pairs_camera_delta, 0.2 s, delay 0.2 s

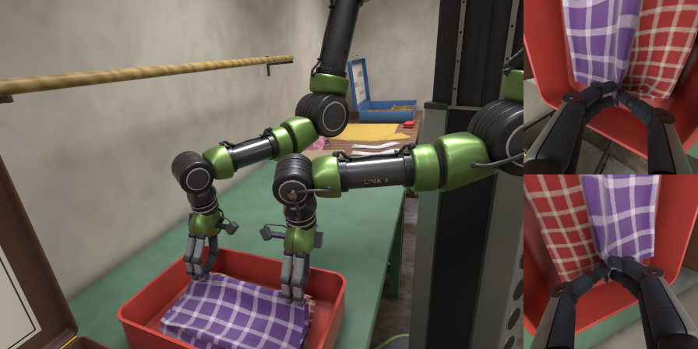R -137 224 724, -10 99 -6, -43 -10 -90, 0, tips 0 -11 143, 12 4 145, -12 4 146. L 65 238 626, -10 99 -6, 43 10 90, 0, tips 0 16 144, 12 -1 146, -12 0 145. Base. Camera 521, -10 -94 -33

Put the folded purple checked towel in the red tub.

R: position x=+7 y=+1 z=+16 rotation rx=+3.2 ry=+0.3 rz=-1.7 thumb thumb_x=+0 thumb_y=+26 thumb_z=-15 index index_x=+0 index_y=-19 index_z=-11 middle middle_x=+0 middle_y=-22 middle_z=-13 | L: position x=+7 y=+2 z=+15 rotation rx=+3.0 ry=+0.3 rz=-1.7 thumb thumb_x=+0 thumb_y=-29 thumb_z=-16 index index_x=+0 index_y=+23 index_z=-14 middle middle_x=+0 middle_y=+20 middle_z=-12 | base forward=+0 left=+0 turn_left=+0.0
